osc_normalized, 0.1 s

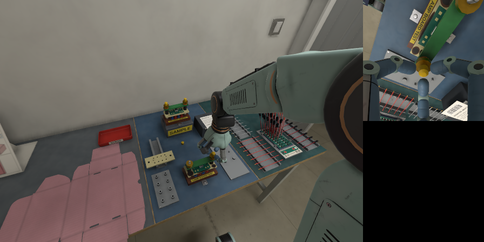R 350 -61 115, 1 0 -100, 100 1 1, 24, tips 0 -21 132, 17 10 132, -17 10 132. Base. Camera 61 181 611, 70 -26 -66, -34 -94 0

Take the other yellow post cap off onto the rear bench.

[-0.001, 0.000, -0.011, 0.000, 0.000, 0.000, 0.68, 0.000, 0.011, 0.004, 0.000, 0.000, 0.000, 0.000, 0.000, 0.000, 0.000, 0.000, 0.000]
